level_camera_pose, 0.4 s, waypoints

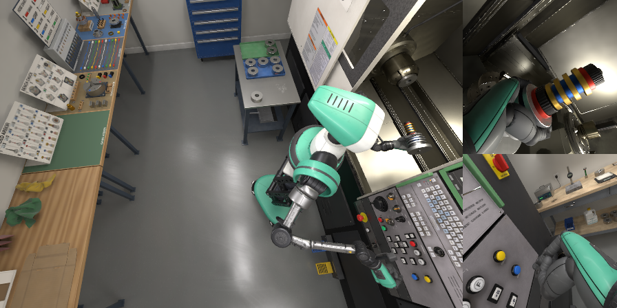R 715 1005 -126, 90 44 0, 0 1 -100, 0, tips 21 44 80, 18 46 124, 6 44 75, -10 40 66, -23 38 60. L 1103 1020 590, 53 -85 6, -85 -52 9, 52, tips 15 -18 123, 21 -88 125, 4 -82 125, -12 -86 121, -27 -91 108. Base. Camera 1361, -2 90 43, 100 2 0
R679751219590544500500501400000t500500500i500500500m500500500r500500500l500500500 L776755397553415506415448509052t500500500i500500500m500500500r500500500l500500500 B500500500

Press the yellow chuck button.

R684745219591541498498501400000i500502501m500500501l501500500 L799758396569429512428430502037t503472494i500516501m500501500r500503500l500503501
